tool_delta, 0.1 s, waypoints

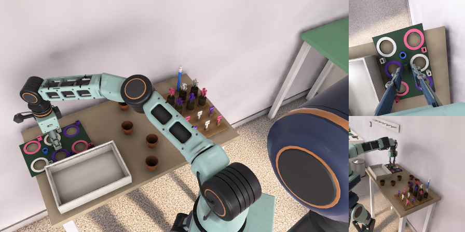R -389 976 653, 0 100 0, -55 0 83, 32. Base. Camera 1018, 6 77 64, 100 -7 0

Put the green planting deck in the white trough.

R500500505500500499500 B500500500
